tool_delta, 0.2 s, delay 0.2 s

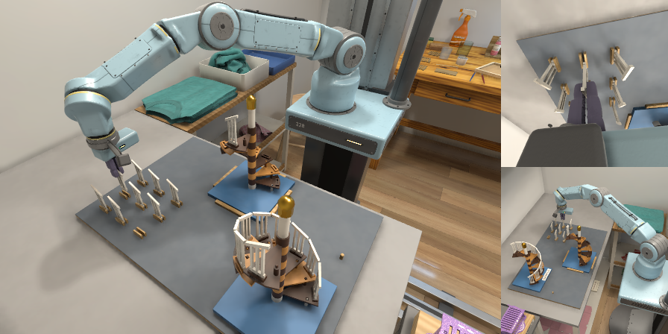R -347 461 548, -1 100 0, 53 0 85, 3. Base. Camera 566, -1 64 77, 100 1 0

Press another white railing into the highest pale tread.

R466519446500499454497
